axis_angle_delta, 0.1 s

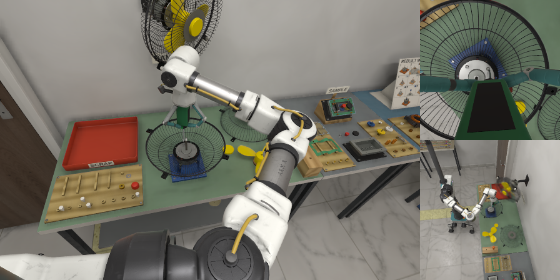R 600 -144 997, 6 3 -100, 63 -77 1, 26, tips 0 -20 165, 19 8 166, -14 10 165. Base. Camera -39 -154 1601, 69 -10 -72, -9 -99 6

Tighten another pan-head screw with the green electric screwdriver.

position: 0.0 0.0 0.1; gripper: 1.1; thumb: 0.0 2.5 -1.7; index: -3.4 -1.2 -2.2; middle: 2.5 -2.0 -2.0
base: 0.0 0.0 0.0
